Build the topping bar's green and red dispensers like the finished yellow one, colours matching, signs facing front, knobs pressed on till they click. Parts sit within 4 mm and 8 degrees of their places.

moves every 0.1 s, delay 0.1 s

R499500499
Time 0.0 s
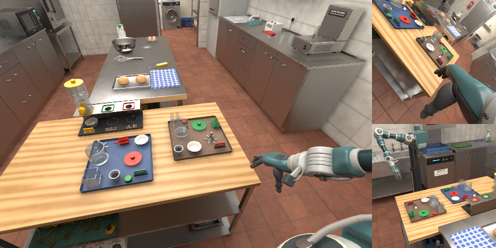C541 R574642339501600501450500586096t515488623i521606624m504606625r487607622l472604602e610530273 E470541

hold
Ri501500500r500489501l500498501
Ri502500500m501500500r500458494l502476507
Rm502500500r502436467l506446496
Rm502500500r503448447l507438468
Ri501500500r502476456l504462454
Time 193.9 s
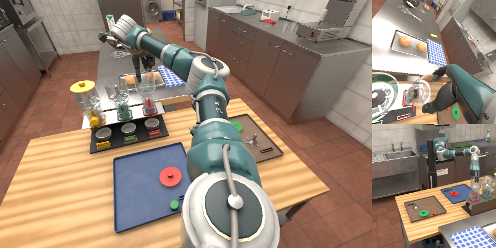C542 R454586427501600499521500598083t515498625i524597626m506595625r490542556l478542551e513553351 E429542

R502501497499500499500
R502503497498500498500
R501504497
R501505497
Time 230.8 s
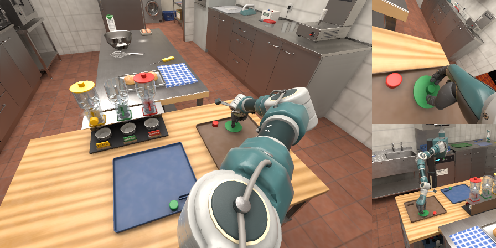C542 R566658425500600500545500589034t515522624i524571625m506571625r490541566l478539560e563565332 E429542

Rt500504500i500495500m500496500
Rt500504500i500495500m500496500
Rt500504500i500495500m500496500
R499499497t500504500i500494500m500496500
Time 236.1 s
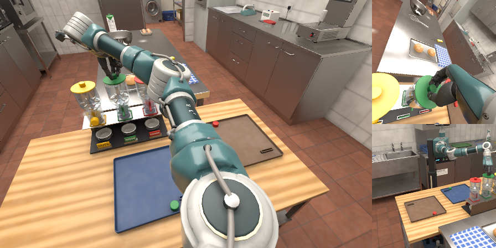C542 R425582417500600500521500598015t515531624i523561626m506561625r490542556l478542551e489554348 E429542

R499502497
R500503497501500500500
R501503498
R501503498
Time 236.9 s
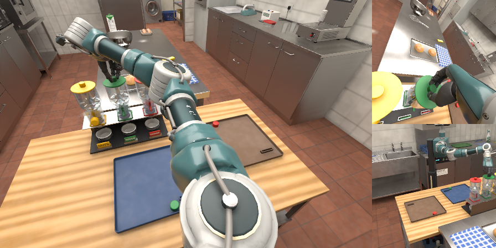C542 R424585417499600502521498598015t515531624i523561626m506561625r490542556l478542551e490555348 E429542

hold
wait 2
R502499498
R503499498
hold
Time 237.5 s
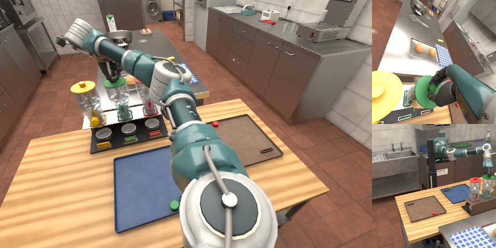C542 R424586417500600502521498598015t515531624i523561626m506561625r490542556l478542551e490555348 E429542

hold
hold
Rt501511497i499492497m500496499
R502500498t500501500i500499500m500499500
Rt500499500i500501500m500501500
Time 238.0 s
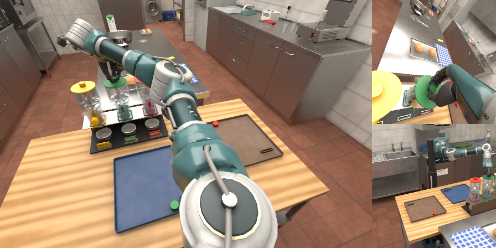C542 R425586417500600502521498598015t515531624i523561626m506561625r490542556l478542551e490556348 E429542

Rt500499500i500502500m500502500
Rt500499500i499502500m500502500
R501498498t500498500i499503500m500503500
R500491498t500495500i500507500m500505500r500498502l500499501
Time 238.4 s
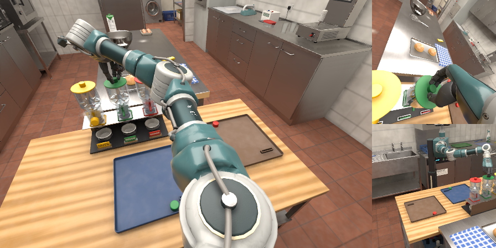C542 R425586417499600502521498598020t514528625i523563626m506564625r490542556l478542551e491556348 E429542

R502483497t500498500i500503500m500502500r500497503l500500503
R509479492501500501500t501494500i501506499m500506500r500499506l500499504
R518480485502500502500t501493500i500507499m500508500r500500504l501497504
R529486477502501502500r500499504l501498504
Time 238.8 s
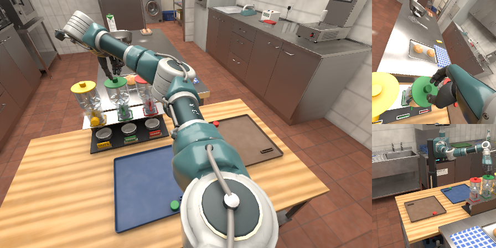C542 R427580415499600503521498598031t515523625i523569626m506569625r490540560l478541554e492554349 E429542

R534495469502502503500t500497500i500504500r500500502l501499504
R530508463502503503500r500500502
R522521461502504503500r500500502
R510534464501506502500r500500502l500500501
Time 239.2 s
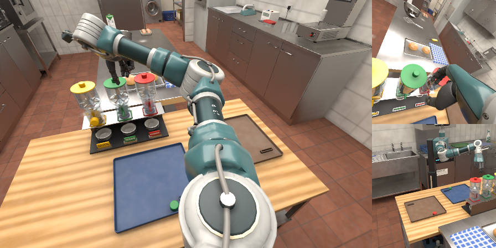C542 R439580403495600507524494597041t515519625i523575625m506575625r490540564l479539559e510556351 E429542

R502543470500508502500r500500502
R497549477499510502500
R497549483499511502500
R498546488499511502500
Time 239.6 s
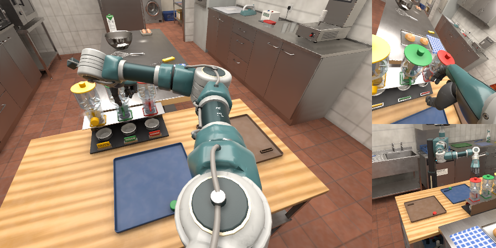C542 R439598392492599509536494593041t515519625i523575625m506575625r490540566l479539559e516559351 E429542

R498542491499510502500
R499536493499510501500
R500531493499510501500
R501525492499508501500
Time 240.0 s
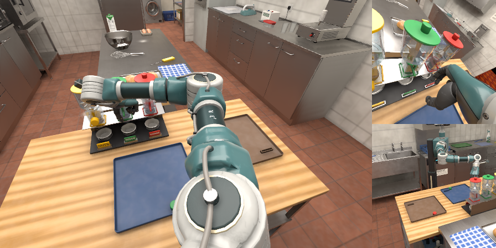C542 R438615389492599509550496587041t515519625i523575625m506575625r490540566l479539559e513563350 E429542

R502520492499507501500
R502511494
hold
hold
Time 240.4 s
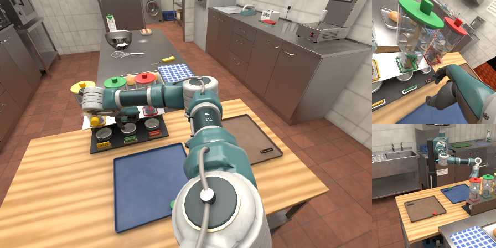C542 R439622387491599509557498582041t515519625i523575625m506575625r490540566l479539559e510566350 E429542

hold
hold
hold
R500499500
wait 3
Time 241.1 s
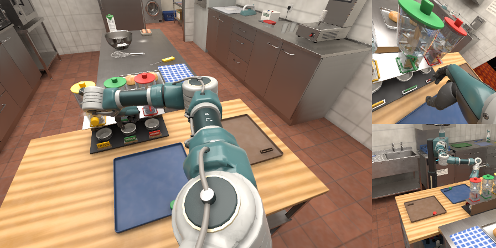C542 R438622388491599509557498582041t515519625i523575625m506575625r490540566l479539559e510566350 E429542

B498498496
B492493484
B482486468
B473479451
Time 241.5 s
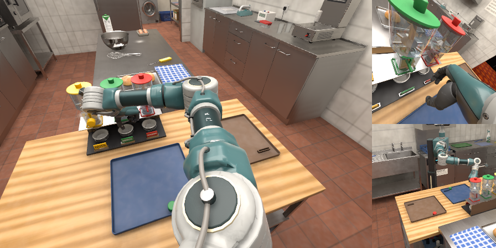C542 R439622388492599509557497582041t515519625i523575625m506575625r490540566l479539559e510566350 E429542

B466474439
R503498499 B462471431
B460470429
B462472432
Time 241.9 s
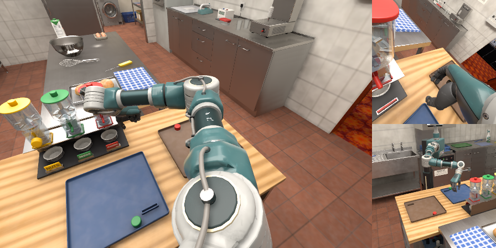C542 R439622388491599509557498582041t515519625i523575625m506575625r490540566l479539559e505566349 E429542

B467475440
B474480452
B482486467
B491494485
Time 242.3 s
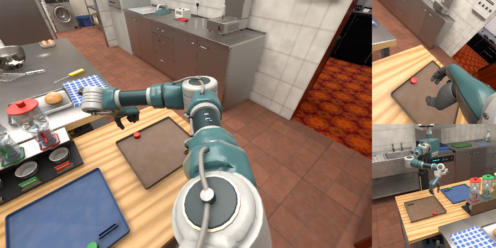C542 R438622387491599509557498582041t515519625i523575625m506575625r490540566l479539559e506566349 E429542

hold
hold
hold
hold
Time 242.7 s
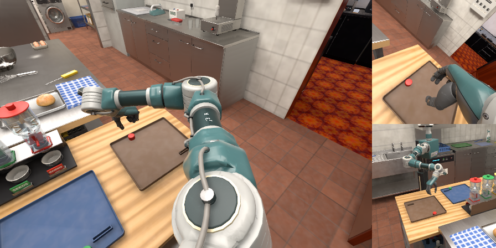C542 R438622387491599509556498582041t515519625i523575625m506575625r490540566l479539559e510566351 E429542

hold
hold
hold
hold
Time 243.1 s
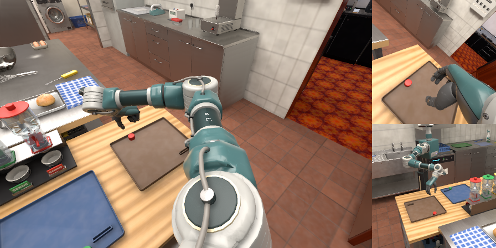C542 R438622388491599509557498582041t515519625i523575625m506575625r490540566l479539559e510566350 E429542

hold
hold
E505500
E525500
E556500
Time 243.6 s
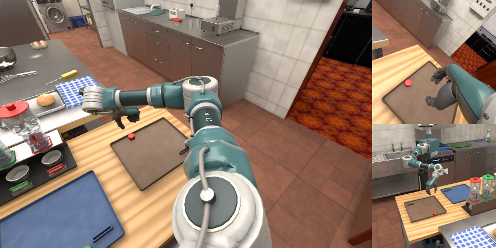C542 R439622388491599509557498582041t515519625i523575625m506575625r490540566l479539559e511566350 E429542

E591500
E618500
E630500
E626500
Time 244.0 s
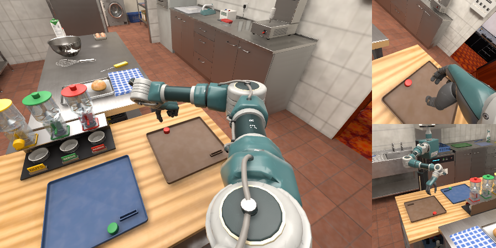C542 R490622399494599511579498561041t515519625i523575625m506575625r490540566l479539559e547566341 E447542

E605500
E571500
hold
hold
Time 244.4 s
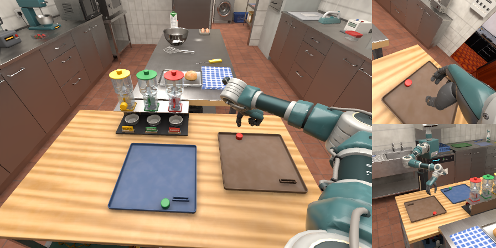C542 R569622384500599512598498519041t515519625i523575625m506575625r490540566l479539559e594566307 E474542

hold
hold
hold
hold
R501505502500502500500
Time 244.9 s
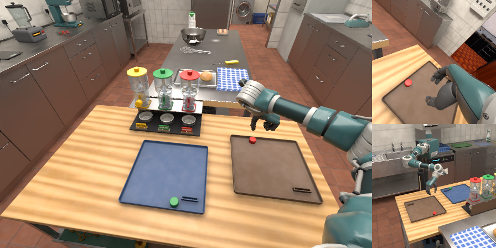C542 R577622380501599512599498513041t515519625i523575625m506575625r490540566l479539559e598566302 E477542

R503511507501504501500
R506518512501506501500
R508522515502507501500
R509526518502508501500
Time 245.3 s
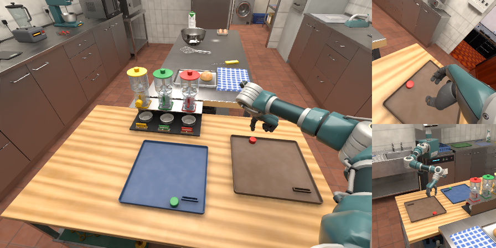C542 R579628385500599513600499507041t515519625i523575625m506575625r490540566l479539559e596568304 E477542

R508529520502509501500
R506530520503509500500
R505529519503508500500
R505525517503506500500
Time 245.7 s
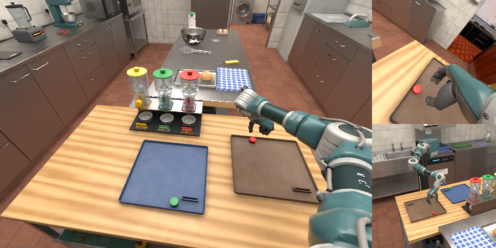C542 R583640393501599516600500494041t515519625i523575625m506575625r490540566l479539559e588574310 E477542

R504522513503505499500
R503519508502504499500
R501516504502503499500
R500509501
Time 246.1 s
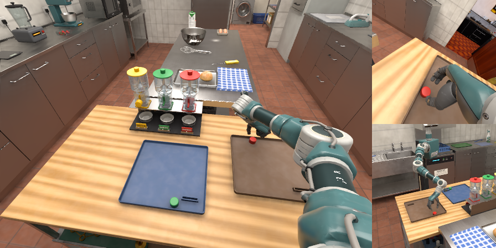C542 R585650399502598518599500487041t515519625i523575625m506575625r490540566l479539559e579579314 E477542

hold
R500499498500500500500
hold
R499500498
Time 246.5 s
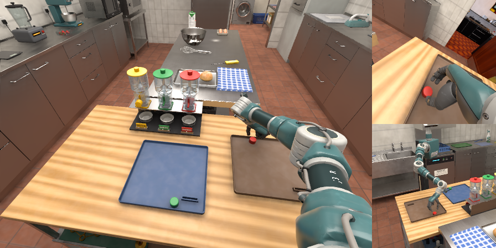C542 R585651399503598519599500487041t515519625i523575625m506575625r490540566l479539559e577580315 E477542

R500505498
R502511498
R502516498500501500500
R501517498
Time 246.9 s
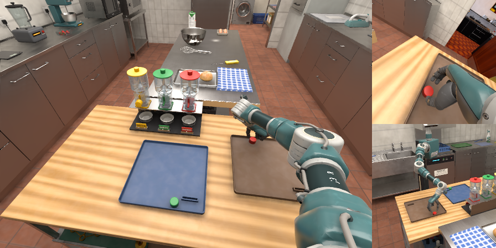C542 R586655399503598519599500487041t515519625i523575625m506575625r490540566l479539559e576581315 E477542

R499515498
R500512497t500503500i500497500m501498500
R499507497t500506500i500495500m501495500
R500503498
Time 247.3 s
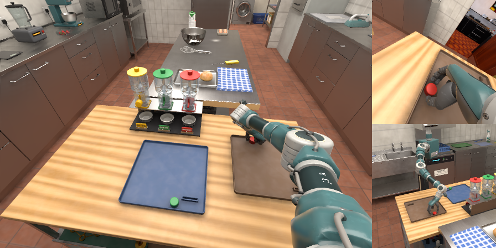C542 R586661399503598519599500486039t515520625i523573625m506574625r490540566l479539559e573585316 E477542

Rt500505500i500495500m500495500
Rt500504500i500495500m500495500
R499499498t500499500i501500500m500495500
Rt500499500i500501500m500498500
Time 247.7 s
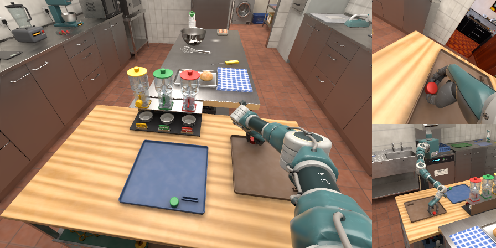C542 R586662399503598519599500486030t515524625i524569626m507568625r490540566l479539559e572585316 E477542

Rt501518495i499491498m499494497r500500499l500500499
Rt503535487i498483495m499487494r500500497l501500497
Rt503531489i498485496m499488495
Ri498484495m500487495r500500497
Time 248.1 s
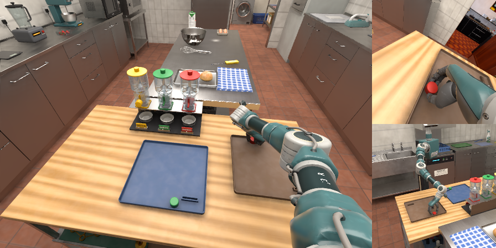C542 R586662399503598519599500486026t515527624i524568625m506567625r490540564l479539558e572585316 E477542

R500497498t503530489i498483495m500486495r500500497l501500497
R500490498t503531488m500486494
R499481498t504532487r500500497
R494473496502504503500t504533487i497482494m499485494r500500497l500500498
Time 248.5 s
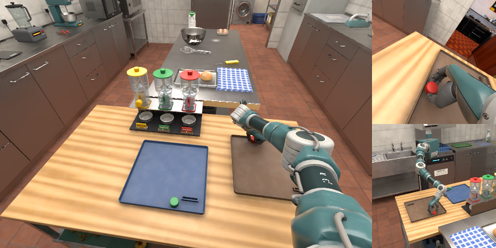C542 R586660399503598519599500486025t515527624i525568625m507567625r491540561l480539555e573585316 E477542

R489468493504508505500
R480464488506511507500t504534486i496481494m499484493r499501498l500501498
R472463484507514509500t505538483i496479493m499482492
R466464481509516511500t506542479i496477491m499480490l500501499
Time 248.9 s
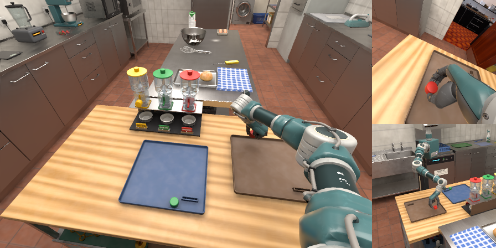C542 R580646396498597525596509474025t515527624i524568625m507566625r490540558l479540552e580579314 E477542

R463465480510516512500m499480491r500501499l500501499
R460468480511517512500
R457471481512517512500r500501499l500501499
R453475483513517513500
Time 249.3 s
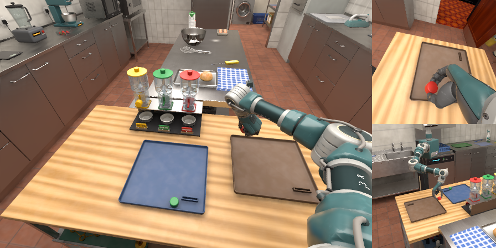C542 R564632389491591542585529456025t516528624i523568625m507567625r490541557l479541551e587575310 E477542

R451478485515517513500
R449483488516518513500t505541480r500502499
R447487491517518513500
R445492497518518513500
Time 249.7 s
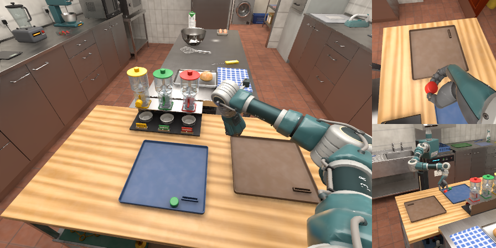C542 R544623385489577563565554446025t516528624i523568625m507567625r490542556l478541551e587576310 E477542

R444497502520518513500
R446502508521518512500
R448506513522518512500
R451509518522518512500
